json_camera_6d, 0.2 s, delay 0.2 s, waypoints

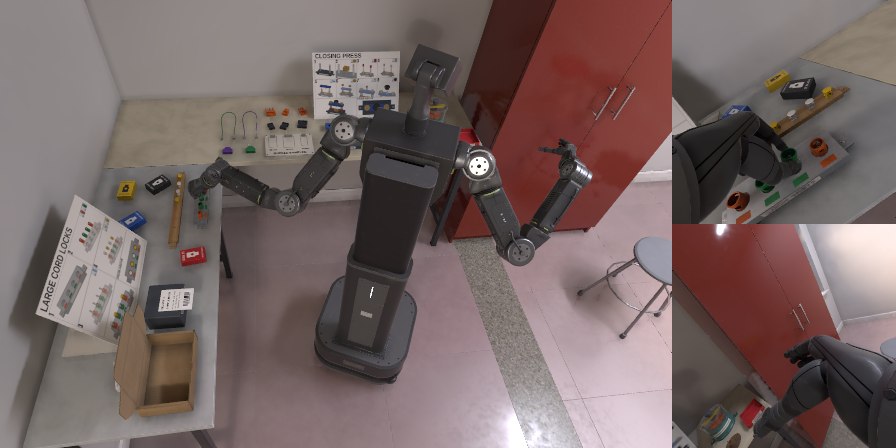R 751 -274 1521, -46 -45 76, 88 -33 34, 81, tips 13 -10 103, 18 89 104, 3 90 105, -11 90 102, -24 88 86. L -529 -119 1704, -8 44 90, 99 -3 11, 3, tips 14 -28 104, 13 -51 105, 5 -37 56, -9 -35 50, -18 -34 45. Base. Camera 1309, 6 -64 -77
{"right": {"position": [0.751, -0.274, 1.521], "rotation": [-0.099, -0.828, -0.552, 0.883, -0.329, 0.335], "gripper": 0.081, "thumb": [0.013, -0.010, 0.103], "index": [0.018, 0.089, 0.104], "middle": [0.003, 0.090, 0.105], "ring": [-0.011, 0.090, 0.102], "little": [-0.024, 0.088, 0.086]}, "left": {"position": [-0.529, -0.119, 1.704], "rotation": [-0.079, -0.899, 0.431, 0.993, -0.034, 0.110], "gripper": 0.003, "thumb": [0.014, -0.028, 0.104], "index": [0.013, -0.051, 0.105], "middle": [0.005, -0.037, 0.056], "ring": [-0.009, -0.035, 0.050], "little": [-0.018, -0.034, 0.045]}, "base": [0.000, 0.000, 0.000]}

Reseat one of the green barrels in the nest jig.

{"right": {"position": [0.751, -0.274, 1.520], "rotation": [-0.099, -0.828, -0.552, 0.883, -0.329, 0.335], "gripper": 0.081, "thumb": [0.013, -0.010, 0.103], "index": [0.018, 0.089, 0.104], "middle": [0.003, 0.090, 0.105], "ring": [-0.011, 0.090, 0.102], "little": [-0.024, 0.088, 0.086]}, "left": {"position": [-0.529, -0.119, 1.705], "rotation": [-0.074, -0.894, 0.442, 0.994, -0.032, 0.102], "gripper": 0.000, "thumb": [0.014, -0.032, 0.103], "index": [0.014, -0.047, 0.104], "middle": [0.005, -0.037, 0.056], "ring": [-0.009, -0.035, 0.049], "little": [-0.018, -0.035, 0.045]}, "base": [0.000, 0.000, 0.000]}
